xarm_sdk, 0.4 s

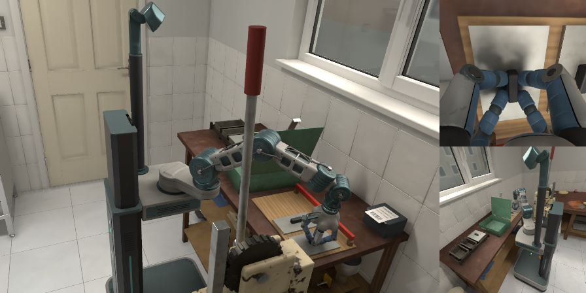R 467 -464 40, 0 17 -98, 72 69 12, 23, tips 0 -21 156, 22 0 156, 0 22 156, -21 0 156. Base. Camera -342 -1219 915, 39 80 -45, 91 -41 8
arm.set_servo_cartesian([467.2, -463.7, 39.6, 172.9, -7.0, 134.5])
arm.set_gripper_position(124)
arm.move_thumb(0.0, -20.8, 156.3)
arm.move_index(21.7, 0.0, 156.3)
arm.move_middle(0.0, 21.7, 156.2)
arm.move_ring(-20.9, 0.0, 156.0)
base.move(0.0, 0.0, 0.0)

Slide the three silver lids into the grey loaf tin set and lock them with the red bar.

arm.set_servo_cartesian([458.3, -450.4, 96.8, 174.4, -5.4, 134.4])
arm.set_gripper_position(41)
arm.move_thumb(0.0, -8.8, 150.3)
arm.move_index(3.4, 0.0, 146.4)
arm.move_middle(0.0, 3.3, 146.4)
arm.move_ring(-2.8, 0.0, 146.3)
